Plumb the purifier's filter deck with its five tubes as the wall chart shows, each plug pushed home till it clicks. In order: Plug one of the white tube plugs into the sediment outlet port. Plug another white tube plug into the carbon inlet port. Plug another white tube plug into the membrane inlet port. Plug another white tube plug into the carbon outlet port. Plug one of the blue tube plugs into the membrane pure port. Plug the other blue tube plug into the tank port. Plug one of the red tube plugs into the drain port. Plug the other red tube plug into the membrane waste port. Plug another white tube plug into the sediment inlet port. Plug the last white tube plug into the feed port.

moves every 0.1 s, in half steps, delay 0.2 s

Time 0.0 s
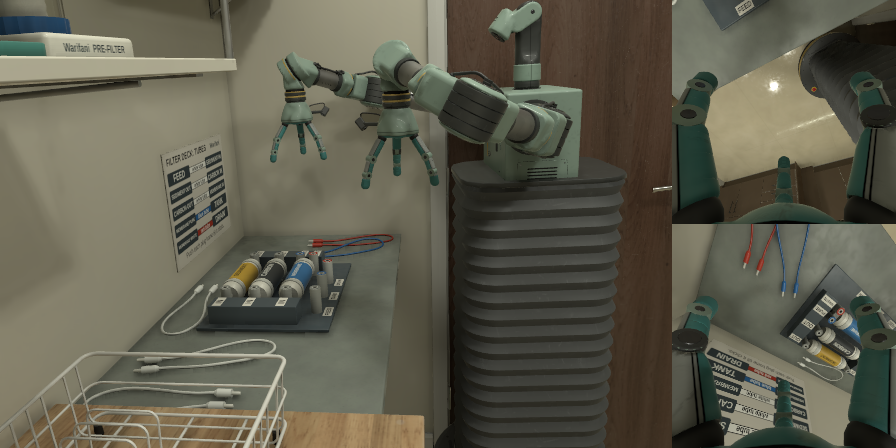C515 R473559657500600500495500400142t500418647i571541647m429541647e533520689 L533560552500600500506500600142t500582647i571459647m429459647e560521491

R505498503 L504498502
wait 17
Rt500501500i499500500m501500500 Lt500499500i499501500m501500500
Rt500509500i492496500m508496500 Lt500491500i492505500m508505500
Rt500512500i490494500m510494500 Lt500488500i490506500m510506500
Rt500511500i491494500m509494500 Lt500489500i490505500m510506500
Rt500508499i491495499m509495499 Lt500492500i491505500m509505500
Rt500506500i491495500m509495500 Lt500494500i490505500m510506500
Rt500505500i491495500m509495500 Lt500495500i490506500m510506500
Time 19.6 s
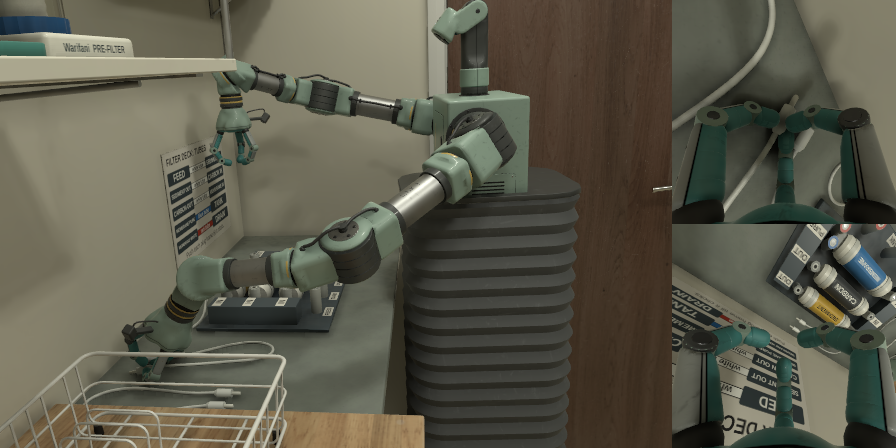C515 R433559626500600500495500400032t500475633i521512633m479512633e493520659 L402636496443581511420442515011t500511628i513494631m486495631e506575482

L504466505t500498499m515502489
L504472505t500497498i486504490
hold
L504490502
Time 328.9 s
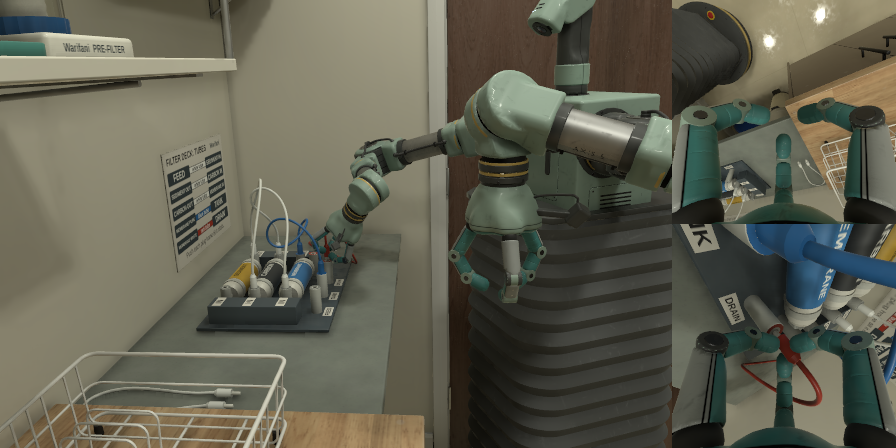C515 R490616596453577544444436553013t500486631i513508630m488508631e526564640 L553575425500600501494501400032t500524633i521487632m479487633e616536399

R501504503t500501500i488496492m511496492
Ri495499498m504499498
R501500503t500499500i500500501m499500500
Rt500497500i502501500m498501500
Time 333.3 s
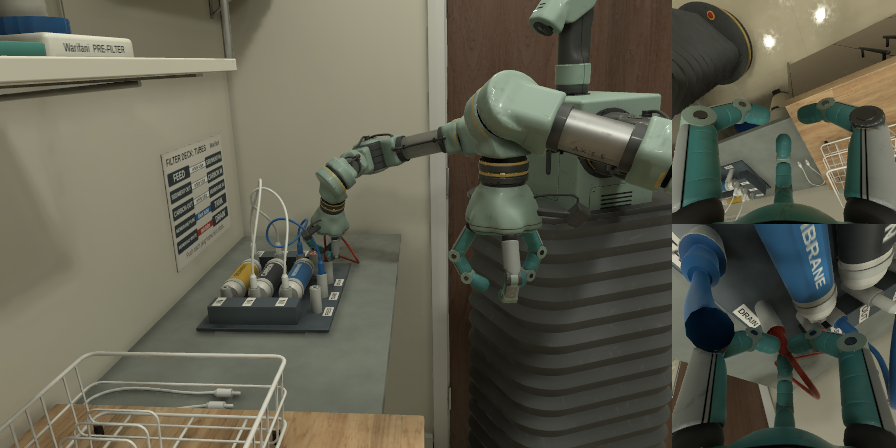C515 R489615596484590540466457584010t500487630i510507632m489508632e524560639 L553575425500600501494501400032t500524633i521487632m479487633e615536400

Ri486491490m514490490
Rt500509495i486491489m515490489
hold
hold
R502504505t500505498i492495495m508494495
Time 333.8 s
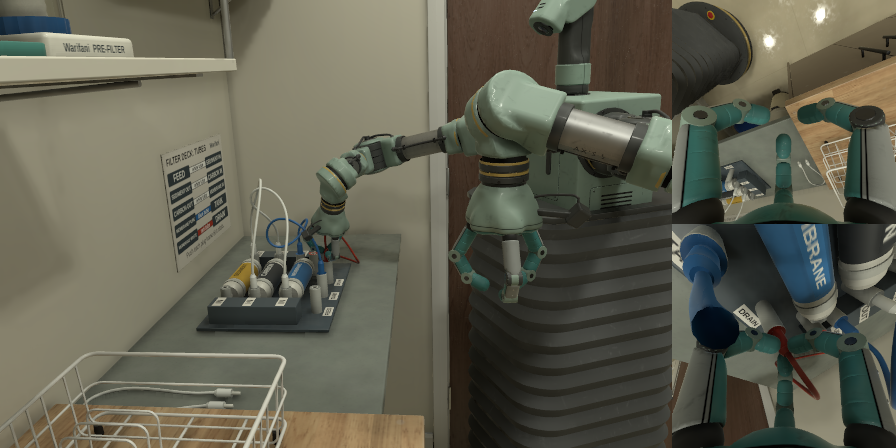C515 R489615596484590540466457584010t500487630i510507632m489508632e524560639 L553575425500600501494501400032t500524633i521487632m479487633e615536400

R502496505t500499500i499500500m501500500
R502494505t500498500i501501500m499501500
R503494504t500497500i503502500m498502500
Rt500496500i504502500m497502500
Rt500492500i508504500m492504500
Rt500493501i508504500
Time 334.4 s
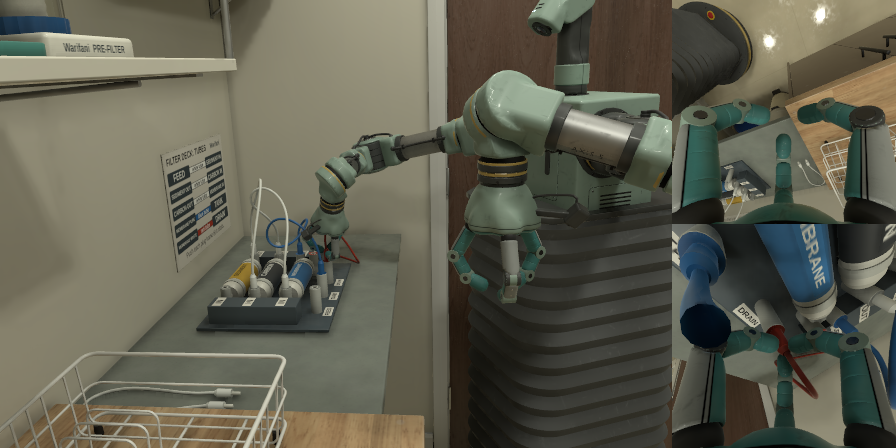C515 R489615596484590540466457584013t500485631i511508632m488509632e524560639 L553575425501600501494501400032t500524633i521487632m479487633e615536399

Ri506503501
Rm497500501
Rt500499501
Rt500499501m499500500
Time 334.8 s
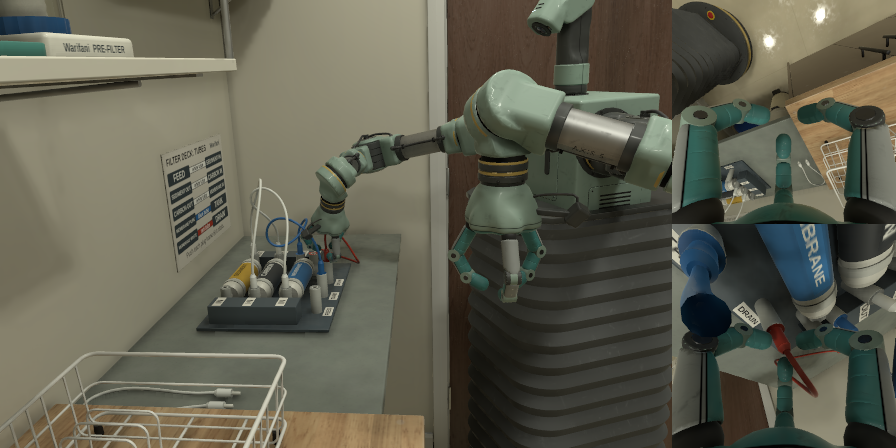C515 R489615596484590540466457584030t500477631i519512632m481513632e524559639 L553575425500600501494501400032t500524633i521487632m479487633e616536399

hold
R504496500
R504492497
R507486490
R509480482
R515468471
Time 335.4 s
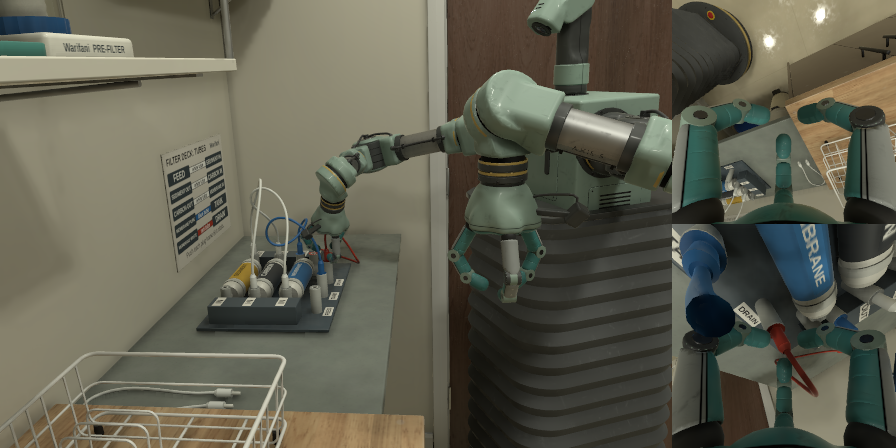C515 R490614596484590540466457584032t500476633i520512633m479512632e524559639 L553575425500600501494501400032t500524633i521487632m479487633e616536399

R519454463
R520436456
R521422455
R518412460
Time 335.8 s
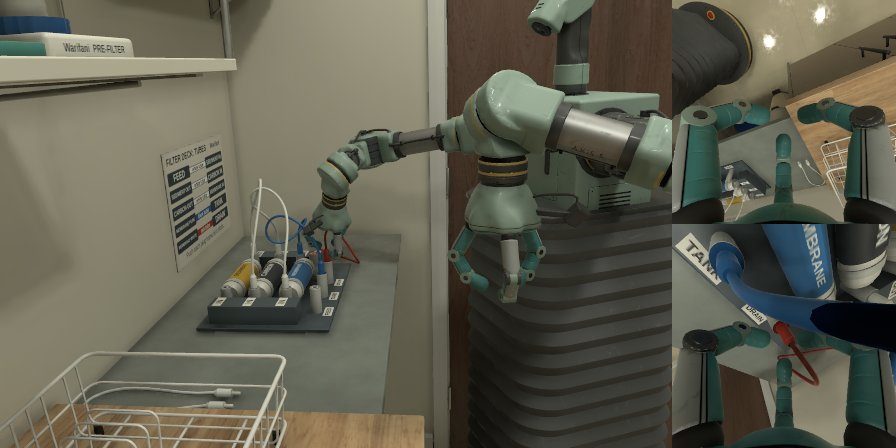C515 R491611592484590540466457584032t500476633i520512633m479512632e521555636 L553575425501600501494501400032t500524633i521487632m479487633e616536399

R515414470
R511436483
R508462493
hold
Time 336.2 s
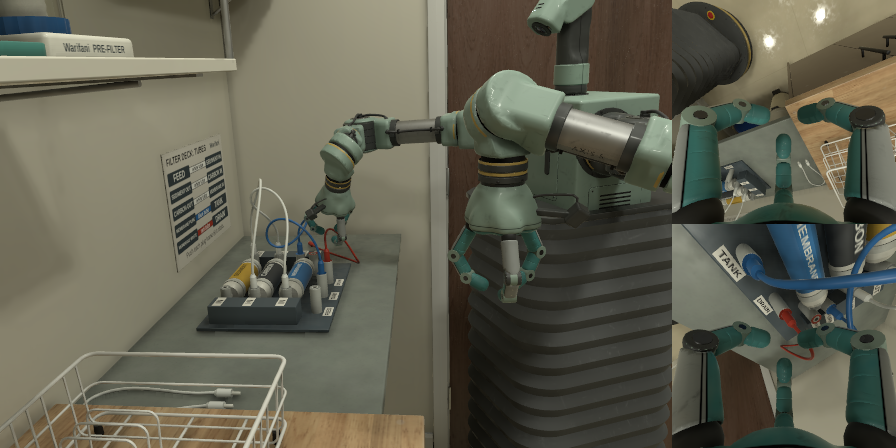C515 R494598585484590540466457584032t500476633i520512633m479512632e518543631 L553575425500600501494501400032t500524633i521487632m479487633e616536399

hold
hold
hold
R500494509498508504500
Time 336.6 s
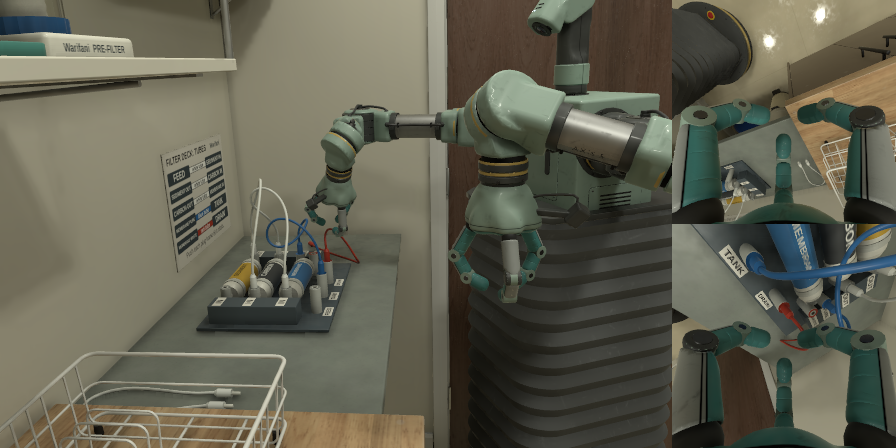C515 R494594584484590540466457584032t500476633i520512633m479512632e517539630 L553575425500600501494501400032t500524633i521487632m479487633e616536399

R499492515497518510500
R498488526495530515500
R497484532494538517500
R494482538492544521500
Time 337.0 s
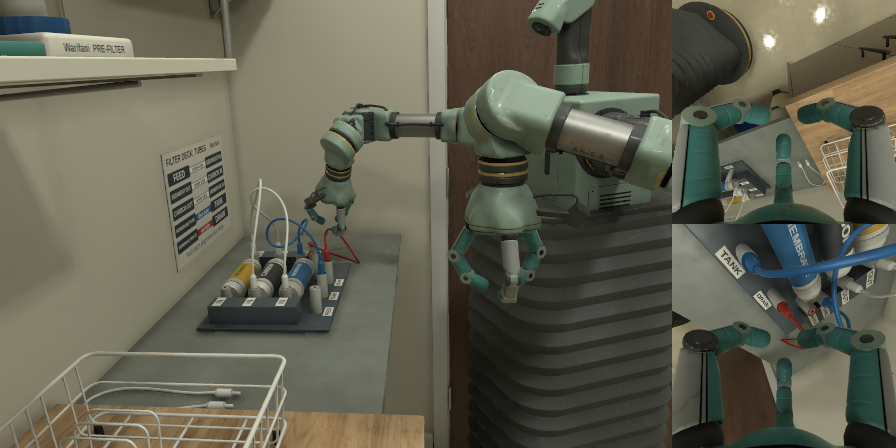C515 R494593585484590540471457586032t500476633i520512633m479512632e517538631 L553575425500600501494501400032t500524633i521487632m479487633e616536399

R494482542494546521500
R495484545493546523500
R494482546493546523500
R494484546491546522500
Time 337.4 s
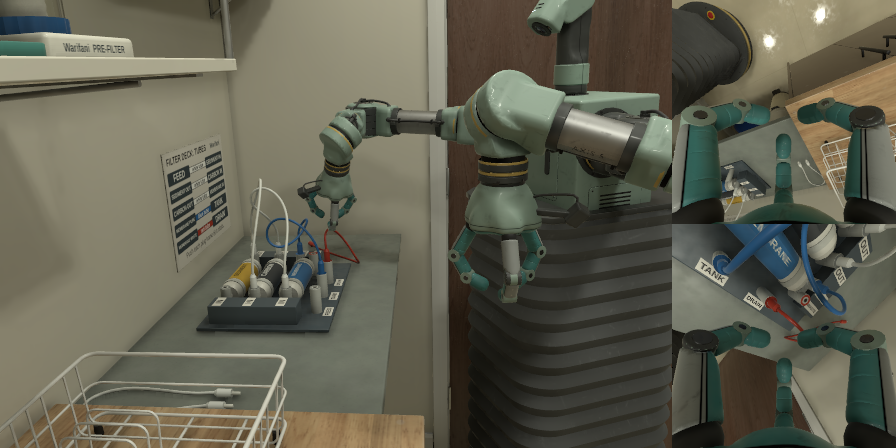C515 R493591592483590541500459591032t500476633i520512633m479512632e520534636 L553575425500600501494501400032t500524633i521487632m479487633e616536399

R493484548491548522500
R494486551491548522500
R492486554493548523500
R493488557493546523500
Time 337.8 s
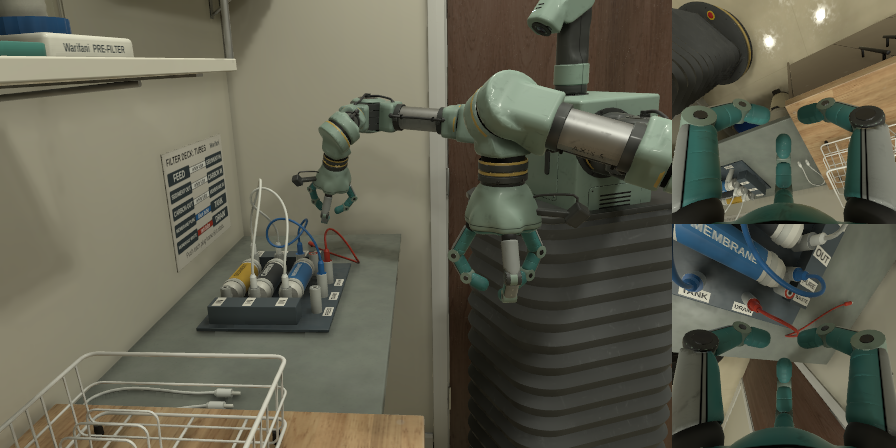C515 R492589598483590541524464590032t500476633i520512633m479512632e523532640 L553575425500600501494501400032t500524633i521487632m479487633e616536399

R492490559493546523500
R491490561493546523500
R491492561491546522500
R492494563491546522500
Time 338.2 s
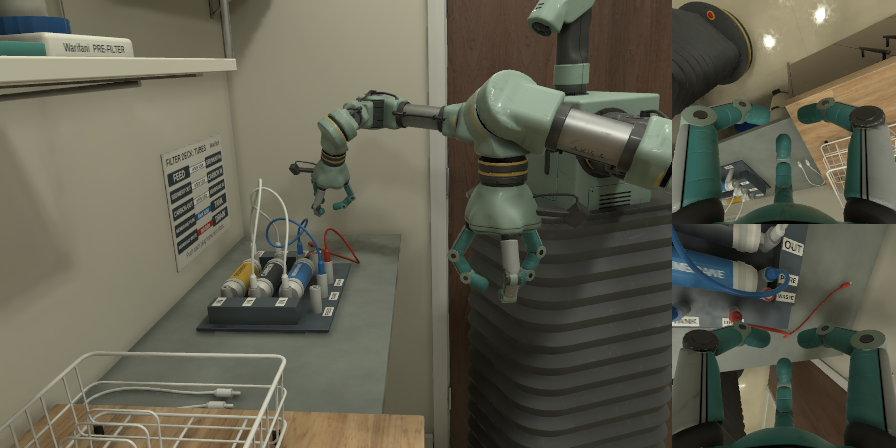C515 R490587606482589542550472582032t500476633i520512633m479512632e527531647 L553575425500600501494501400032t500524633i521487632m479487633e616536399

R492496563491546522500
R491496565493546523500
R491498565493546523500
R490498567493546523500
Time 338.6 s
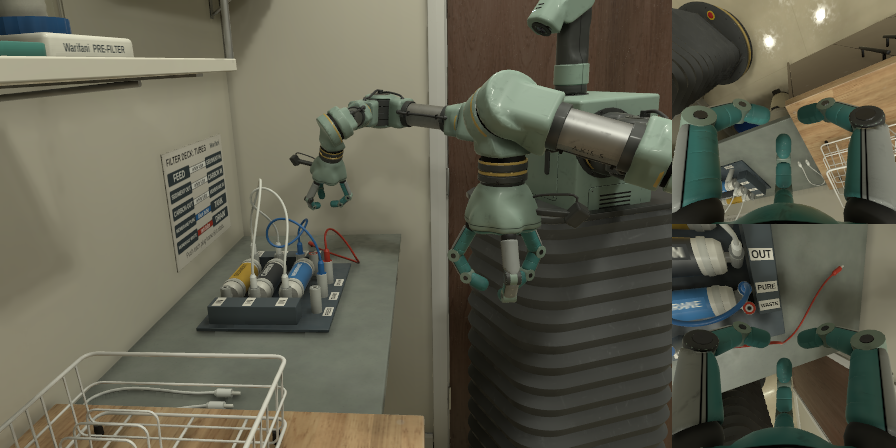C515 R489587616482589542572483567032t500476633i520512633m479512632e532531653 L553575425500600501494501400032t500524633i521487632m479487633e616536399

R492502568491546522500
R491502570490546524500
R491504570492546525500
R490506571492546525500
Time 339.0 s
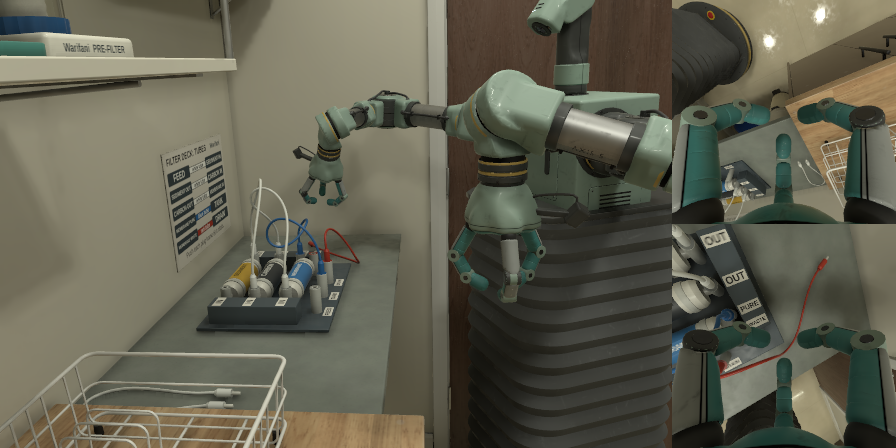C515 R487587626482589543588495548032t500476633i520512633m479512632e537532659 L553575425500600501494501400032t500524633i521487632m479487633e616536399

R491508570492546525500
R491510570490546524500
R491512570490546524500
R490514571490544524500
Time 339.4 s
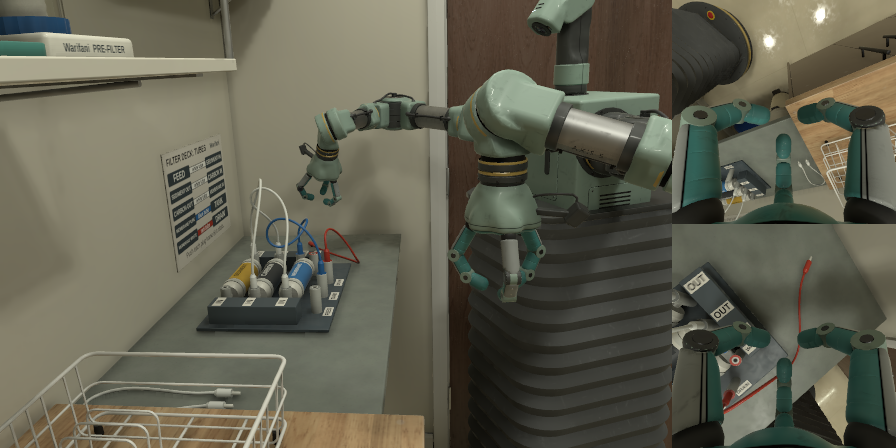C515 R485588637480588543597510524032t500476633i520512633m479512632e543534665 L553575425500600501494501400032t500524633i521487632m479487633e616536399

R489516571493544523500
R490520571492544525500
R490522569492546525500
R492524568490546524500
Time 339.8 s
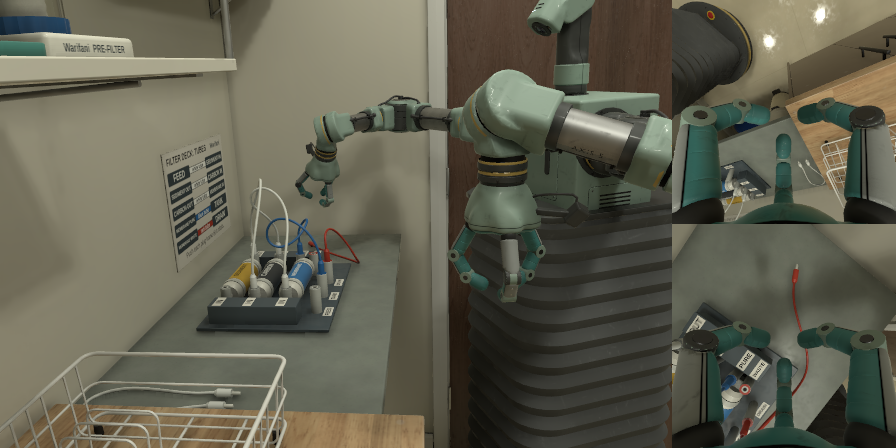C515 R484591648480588544597522500032t500476633i520512633m479512632e548537669 L553575425500600501494501400032t500524633i521487632m479487633e615536399

R490526567490546524500
R490528567490544524500
R491532565492544525500
R491534565492544525500
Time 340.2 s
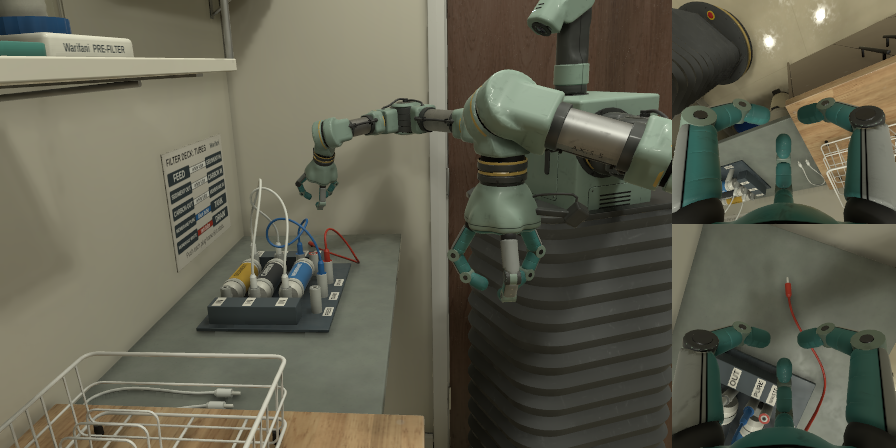C515 R482595659480587544591534474032t500476633i520512633m479512632e552539672 L553575425500600501494501400032t500524633i521487632m479487633e615536399

R492538563491546527500
R491542561489546526500
R492546559489544526500
R493550557489544526500
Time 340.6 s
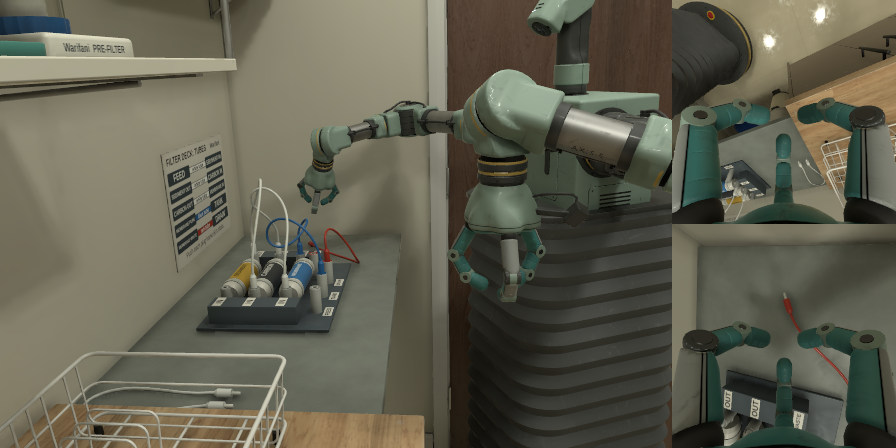C515 R480602670479587545574544449032t500476633i520512633m479512632e556541674 L553575426500600501494501400032t500524633i521487632m479487633e615536399

R493556553490544524500
R493560548490544524500
R493564544491542522500
R496570538493532519500
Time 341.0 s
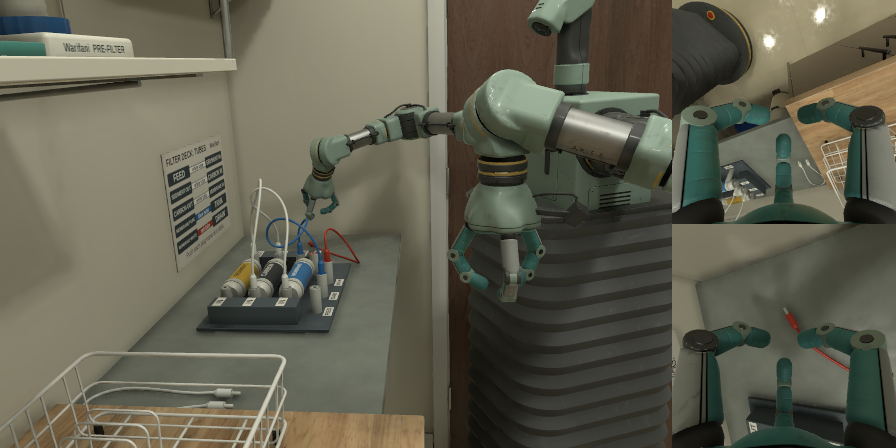C515 R479610678479587545556549433032t500476633i520512633m479512632e557543674 L553575426500600501494501400032t500524633i521487632m479487633e615536399

R497574532495522513500
R499572524
R498562517
R500540509
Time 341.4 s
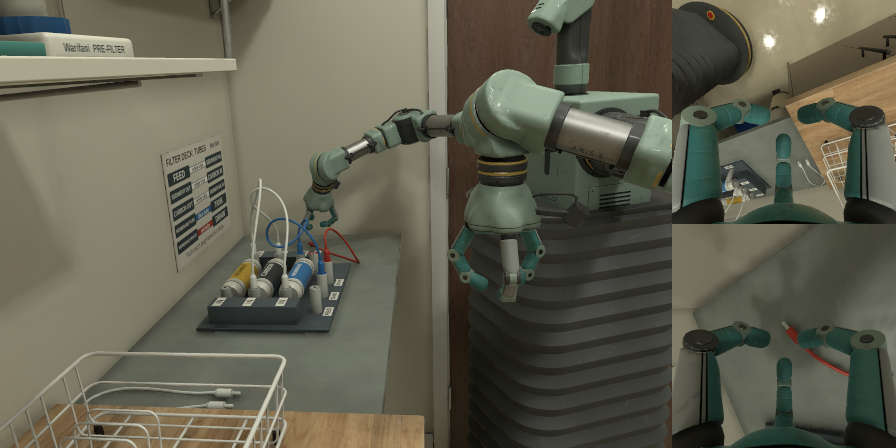C515 R478621684478586546539550423032t500476633i520512633m479512632e555546673 L553575426500600501494501400032t500524633i521487632m479487633e615536399

R500520504
hold
hold
hold
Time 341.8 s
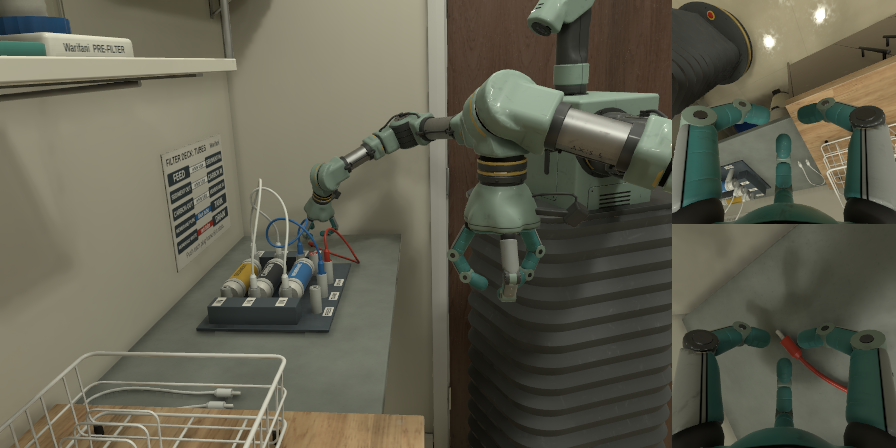C515 R477628686478586546537551422032t500476633i520512633m479512632e554548672 L553575426501600501494501400032t500524633i521487632m479487633e615536399

hold
hold
hold
R504496497
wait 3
R493506496t500504500i497498500m503498500
R485518495501500503500t500503498i497497498m503498498
R481530493t500503500i498498500m502498500
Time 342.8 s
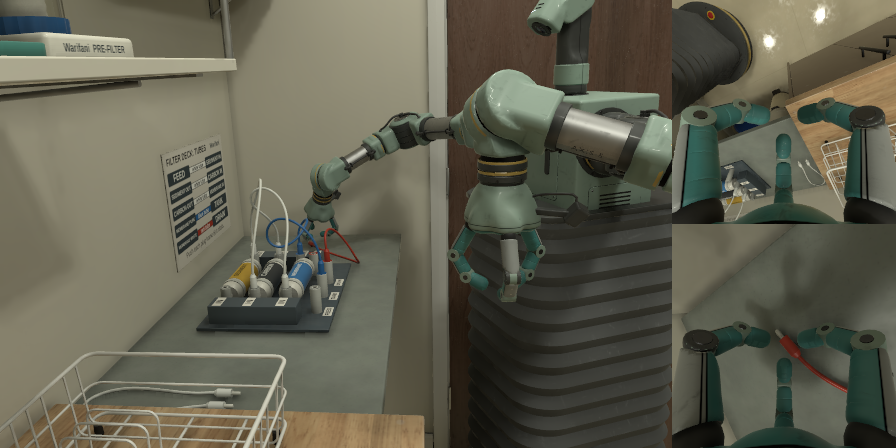C515 R477628685478586546537551422032t500476633i520512633m479512632e553548672 L553575426500600501494501400032t500524633i521487632m479487633e615536399

R485536495t500502499i496498498m504498498
R491534495t500506497i491495495m509495495
R496528495t500501499i498499499m502499499
R501518498t500498502i503502503m497501503
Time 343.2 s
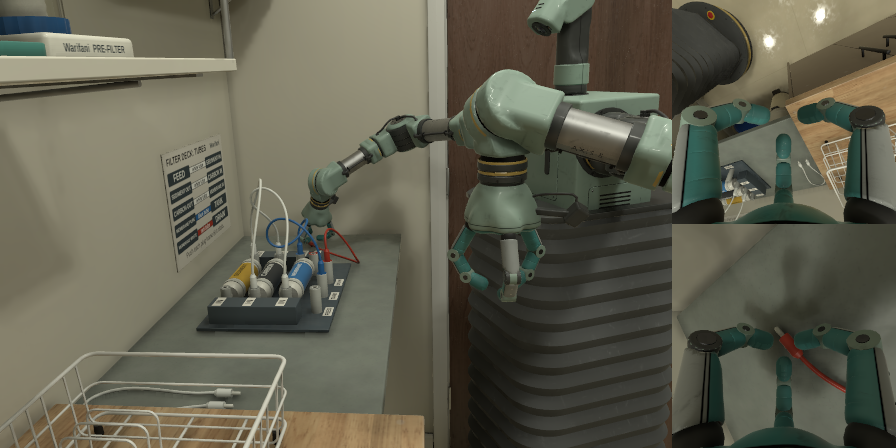C515 R474633685477586546537551423023t500480632i516509631m483510631e550551669 L553575426501600501494501400032t500524633i521487632m479487633e615536399

R501512498i506504504m495503504
Ri504503503m496503503
Ri501501501m499501501
Ri501501501
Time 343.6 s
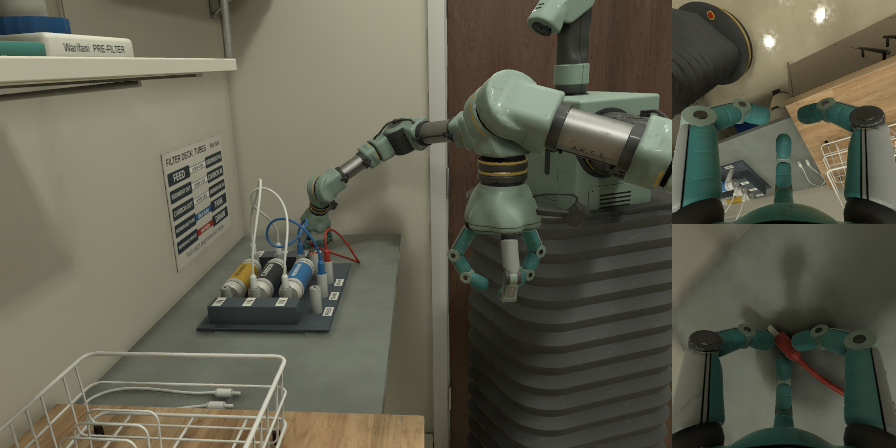C515 R474636684477586546537551422024t500480633i517510632m483510632e549552668 L553575426500600501494501400032t500524633i521487632m479487633e615536399

Rt500501500
Rt500505498i496498498m504498498
R502502501t500508496i492496495m508496495
Rt500510494i488494492m512493492
Rt500508495i489494493m511494493
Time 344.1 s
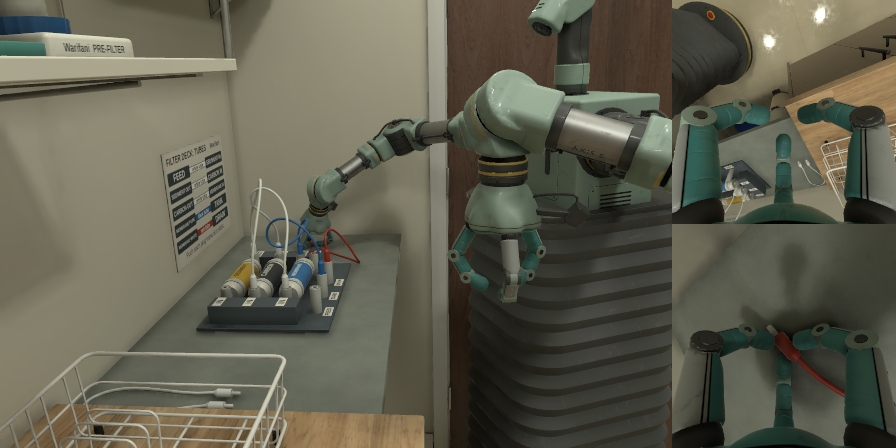C515 R474637684477586546537551422020t500482632i516508631m484509631e549552668 L553575425500600501494501400032t500524633i521487632m479487633e615536399

Rt500509496i488494493
Rm511495494
Rt500508495
Ri488494492m511496493
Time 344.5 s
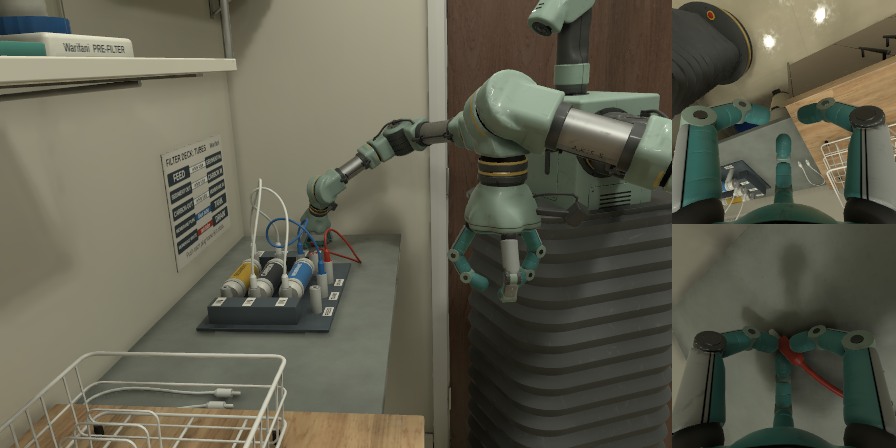C515 R474637684477586546537552423014t500485631i514507630m487506630e548552668 L553575425500600501494501400032t500524633i521487632m479487633e615536400

R503500499
hold
R503498499
hold
R503494499
R503488499
R503480499
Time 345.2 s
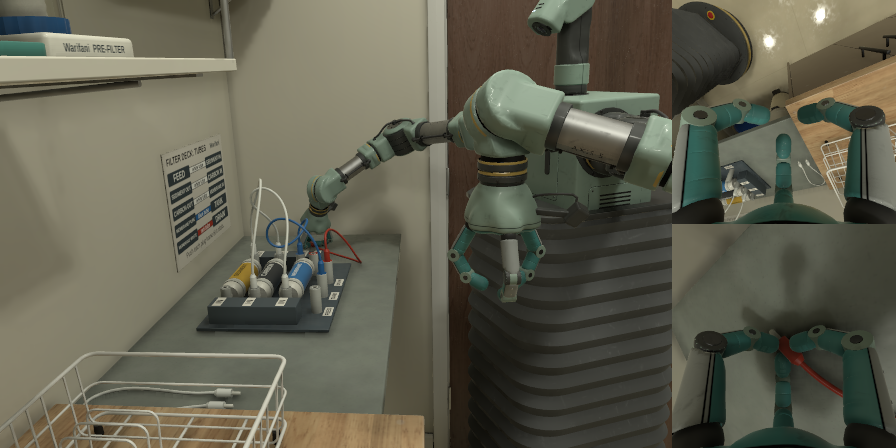C515 R474637684477586546537552423014t500485630i514507631m487506631e549552668 L553575425500600501494501400032t500524633i521487632m479487633e615536400

R502472501t500507496i488493491m512497492
R502468501
R503466499
R503474499
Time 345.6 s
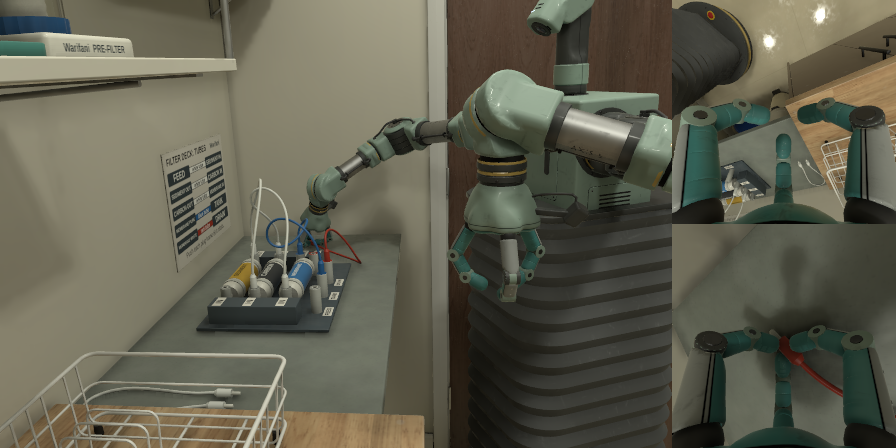C515 R474635684477586546537551423014t500485631i514507631m487506631e549551669 L553575426501600501494501400032t500524633i521487632m479487633e615536399

hold
hold
hold
hold
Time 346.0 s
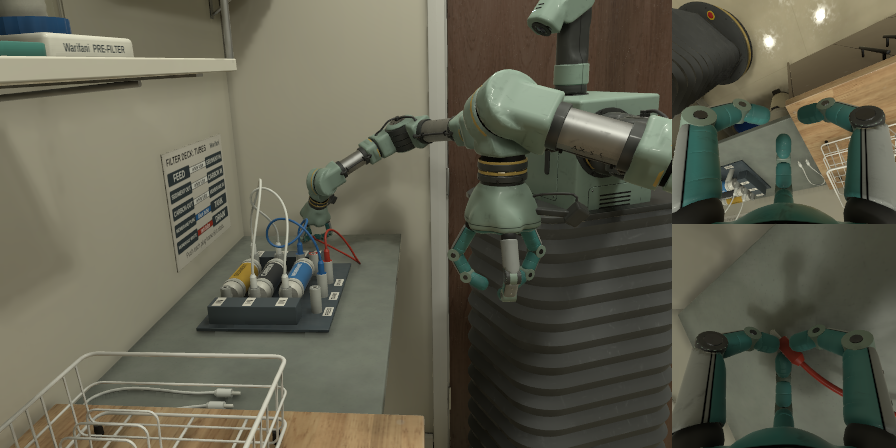C515 R474631684477586546537551423013t500486631i514507631m488506630e550550670 L553575426500600501494501400032t500524633i521487632m479487633e616536399

R505472496498502504500
R508448488495504506500
R512430477488512514500
R517426466480518521500
R522432457473524527500
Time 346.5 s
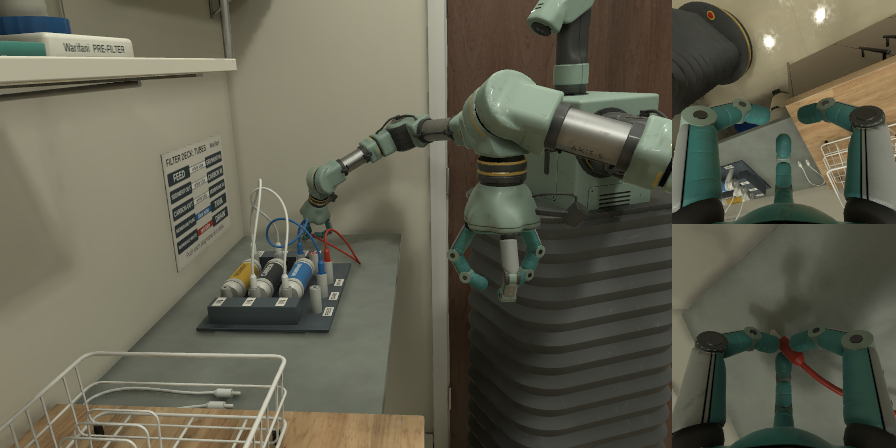C515 R474628684476586545536551422013t500486631i514507631m488506630e552549671 L553575426501600501494501400032t500524633i521487632m479487633e615536399

R523438451468526528500
R524446445466528527500
R523452438464528527500
R525458434465528525500
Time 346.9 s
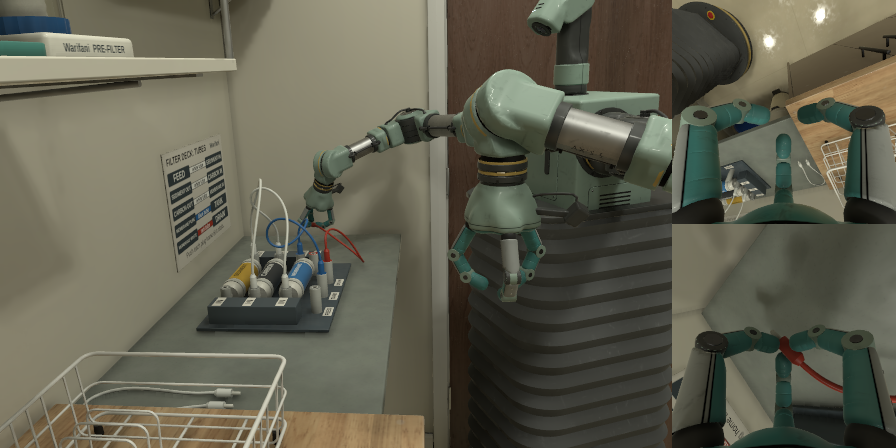C515 R476618678470587538520545413013t500486631i514507631m488506630e559545675 L553575426500600501494501400032t500524633i521487632m479487633e615536399

R524462431463528524500i486494490m512497492
R526468428463528524500
R525470425461528523500
R525474425460526520500
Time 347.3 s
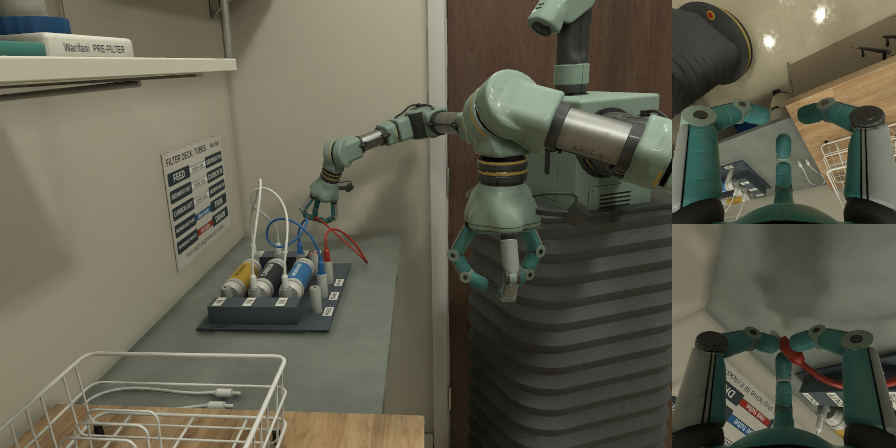C515 R479611668462589527501529404013t500486631i514507631m488506630e565543678 L553575426501600501494501400032t500524633i521487632m479487633e615536400

R524478422459526519500
R524482422460526518500
R522484421458526517500
R522486421457526514500
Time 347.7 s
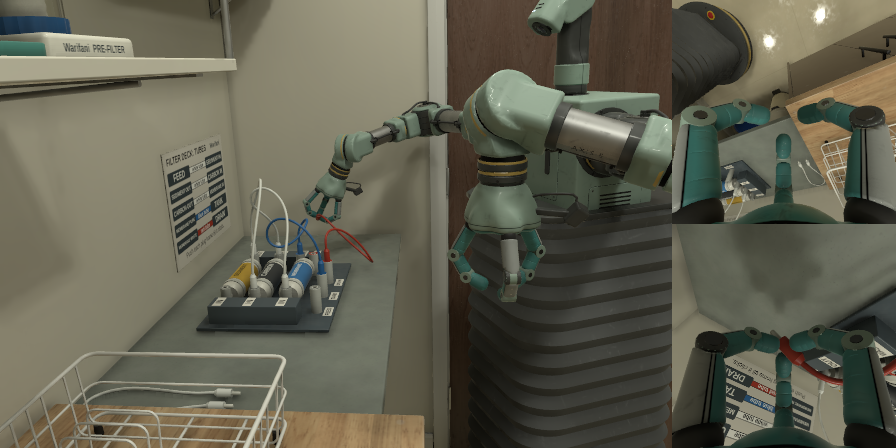C515 R482607656454588514484508402013t500486631i514507631m488507630e570542680 L553575426501600501494501400032t500524633i521487632m479487633e615536399

R521490423457526514500
R519492424456526511500
R519494424456526511500
R516496425455526509500
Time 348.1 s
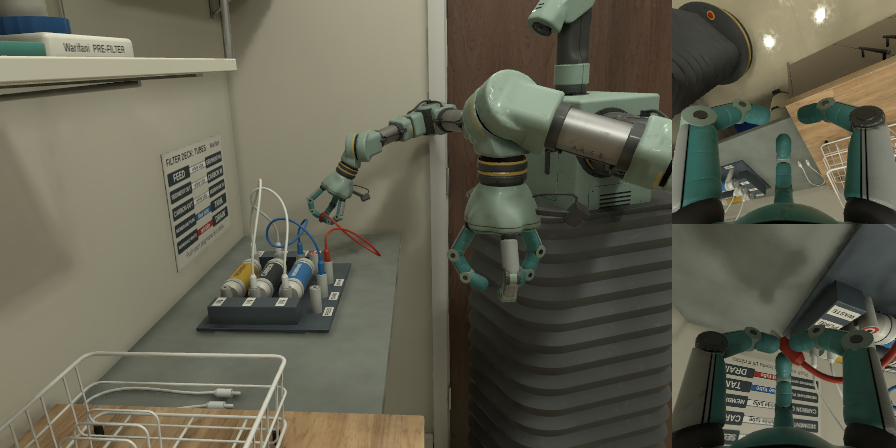C515 R485605642447585501469481407013t500486631i514507631m488507630e573541681 L553575426501600501494501400032t500524633i521487632m479487633e615536400

R515498427453524508500
R511502429454524506500
R508504432453522505500
R503504437453522505500
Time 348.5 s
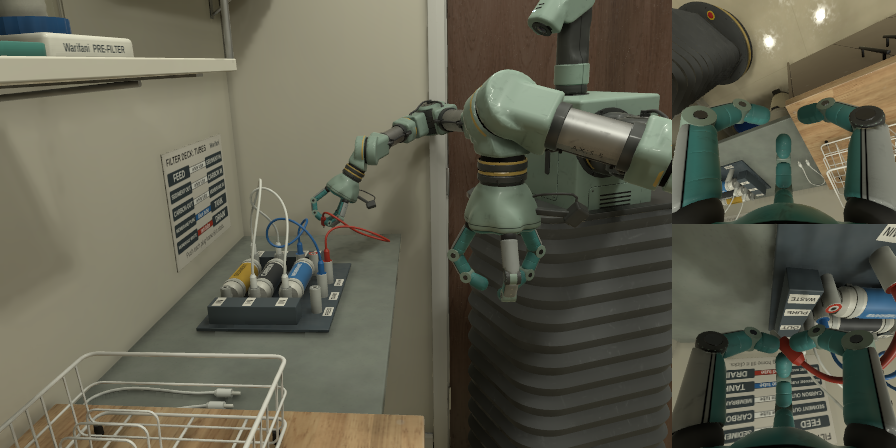C515 R487605631443581490459461417013t500486631i514507631m488507630e573542682 L553575426500600501494501400032t500524633i521487632m479487633e615536400

R501506440453522503500i485494489m512498493
R496510446452520502500
R489510452453520500500
R483512462455518500500
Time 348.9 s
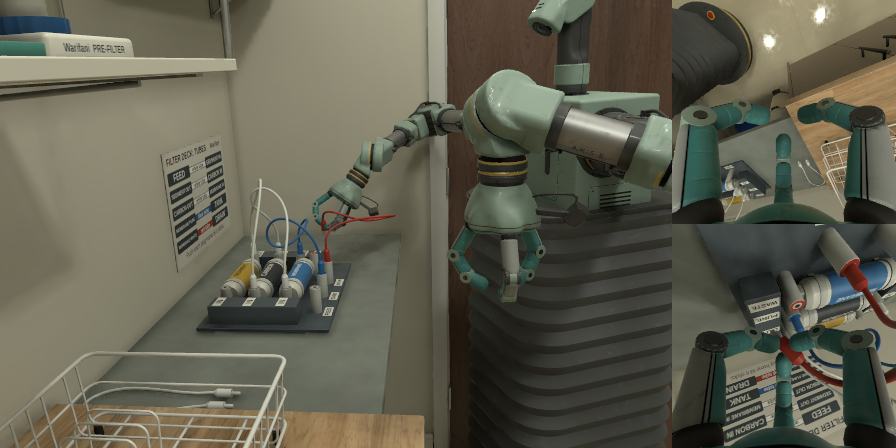C515 R487606621438576478451441435013t500486631i514507631m488507630e572542681 L553575425500600501494501400032t500524633i521487632m479487633e615536400

R477512470461516498500
R470514480470512498500
R463516488
R471512494t500505497i485493488m512498492
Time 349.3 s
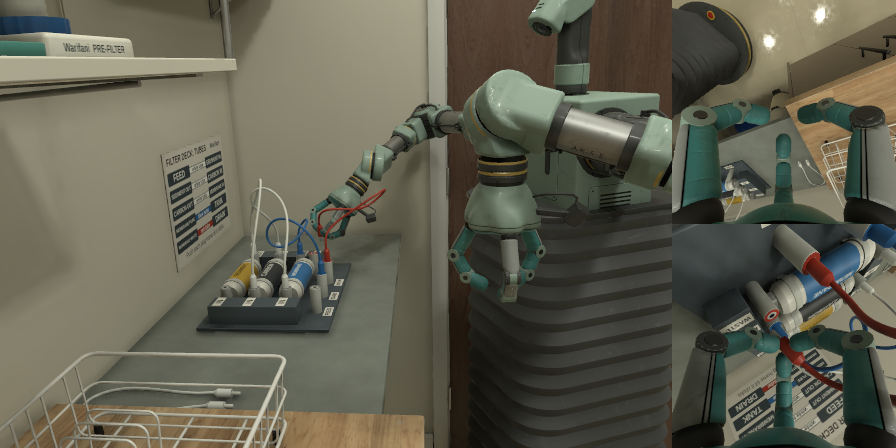C515 R484608614435569467446428456013t500486631i514507631m488507631e570544680 L553575425500600501494501400032t500524633i521487632m479487633e615536400

hold
hold
R500496500499500502500
hold
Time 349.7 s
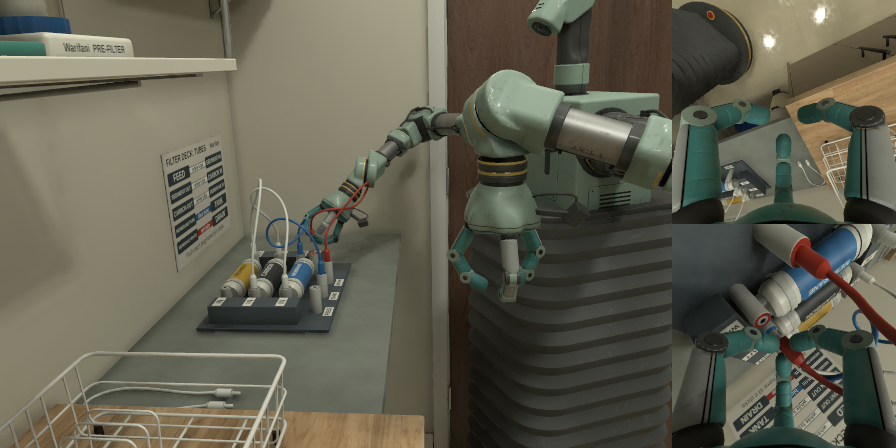C515 R479610612435566463444425464013t500486631i514507631m488507630e566545679 L553575425501600501494501400032t500524633i521487632m479487633e615536400

hold
hold
R502510501497502501500
R504522500495504502500
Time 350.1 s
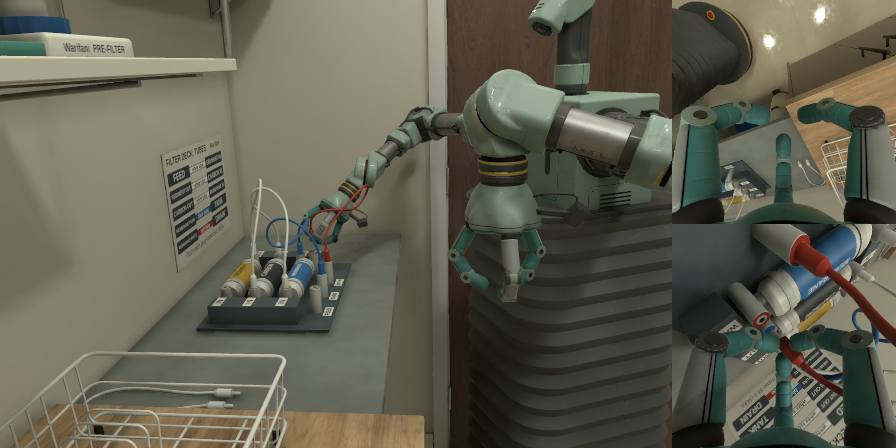C515 R479610612434566463445425464013t500486631i514507631m488507630e566545679 L553575425500600501494501400032t500524633i521487632m479487633e615536399

R506526501
R504520500496502503500
R504514500i484494488m512498493
R503510499
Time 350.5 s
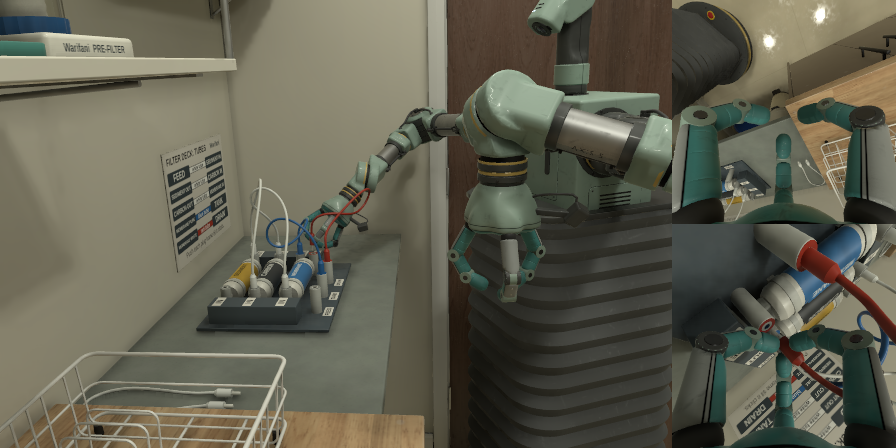C515 R479613612433565463445424467013t500486631i514506631m488507630e566546678 L553575425500600501494501400032t500524633i521487632m479487633e615536399

R503508499
R502506501
hold
hold
